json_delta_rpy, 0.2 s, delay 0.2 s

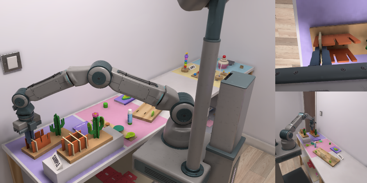R 617 399 68, 0 0 -100, 0 -100 0, 4. Base. Camera -350 940 831, 51 -74 -45, -82 -58 2

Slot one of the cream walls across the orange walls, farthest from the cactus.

{"arm": {"position": {"x": -0.3, "y": -0.8, "z": -0.3}, "grip": 0.13}}
